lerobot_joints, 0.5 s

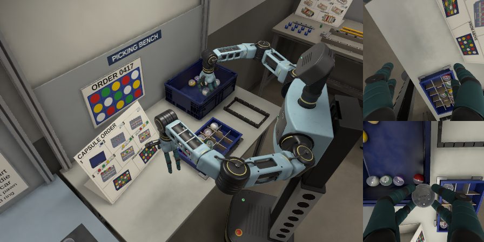R joints 93 56 -87 96 -89 94 65, 501 -279 200, 1 -1 -100, -90 43 -1, 29, tips 19 -22 131, 19 23 131, -19 23 131, -19 -23 131. L joints 107 43 -101 78 -78 93 -16, 550 254 250, 0 0 -100, 64 -77 0, 112, tips 18 66 131, 19 -66 131, -19 -66 131, -19 66 131. Torso joints 760. Base. Camera 311 874 1160, 19 -66 -72, -96 -28 0
{"right_j1.pos": 92.5, "right_j2.pos": 56.4, "right_j3.pos": -87.4, "right_j4.pos": 95.9, "right_j5.pos": -88.7, "right_j6.pos": 94.4, "right_j7.pos": 65.0, "right_grip.pos": 26, "right_thumb_x.pos": 19.2, "right_thumb_y.pos": -22.3, "right_thumb_z.pos": 130.6, "right_index_x.pos": 18.6, "right_index_y.pos": 22.8, "right_index_z.pos": 130.7, "right_middle_x.pos": -18.6, "right_middle_y.pos": 23.0, "right_middle_z.pos": 130.8, "right_ring_x.pos": -18.6, "right_ring_y.pos": -22.7, "right_ring_z.pos": 130.7, "left_j1.pos": 107.1, "left_j2.pos": 43.0, "left_j3.pos": -100.8, "left_j4.pos": 78.2, "left_j5.pos": -78.2, "left_j6.pos": 93.4, "left_j7.pos": -16.0, "left_grip.pos": 100, "left_thumb_x.pos": 18.5, "left_thumb_y.pos": 65.8, "left_thumb_z.pos": 130.9, "left_index_x.pos": 18.6, "left_index_y.pos": -66.0, "left_index_z.pos": 131.0, "left_middle_x.pos": -18.6, "left_middle_y.pos": -65.7, "left_middle_z.pos": 130.9, "left_ring_x.pos": -18.6, "left_ring_y.pos": 66.2, "left_ring_z.pos": 131.0, "t1.pos": 760.2, "forward.pos": 0.0, "left.pos": 0.0, "turn_left.pos": 0.0}

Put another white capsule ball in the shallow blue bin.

{"right_j1.pos": 92.8, "right_j2.pos": 38.3, "right_j3.pos": -86.8, "right_j4.pos": 99.9, "right_j5.pos": -86.9, "right_j6.pos": 94.5, "right_j7.pos": 87.2, "right_grip.pos": 12, "right_thumb_x.pos": 18.9, "right_thumb_y.pos": -15.0, "right_thumb_z.pos": 128.9, "right_index_x.pos": 18.6, "right_index_y.pos": 10.0, "right_index_z.pos": 126.6, "right_middle_x.pos": -18.6, "right_middle_y.pos": 10.9, "right_middle_z.pos": 127.5, "right_ring_x.pos": -18.6, "right_ring_y.pos": -11.0, "right_ring_z.pos": 127.7, "left_j1.pos": 107.0, "left_j2.pos": 43.1, "left_j3.pos": -100.9, "left_j4.pos": 78.4, "left_j5.pos": -78.2, "left_j6.pos": 93.3, "left_j7.pos": -15.9, "left_grip.pos": 100, "left_thumb_x.pos": 18.5, "left_thumb_y.pos": 65.8, "left_thumb_z.pos": 130.9, "left_index_x.pos": 18.6, "left_index_y.pos": -66.3, "left_index_z.pos": 130.8, "left_middle_x.pos": -18.6, "left_middle_y.pos": -65.5, "left_middle_z.pos": 131.2, "left_ring_x.pos": -18.6, "left_ring_y.pos": 66.4, "left_ring_z.pos": 131.0, "t1.pos": 761.0, "forward.pos": 0.0, "left.pos": -0.1, "turn_left.pos": 0.0}
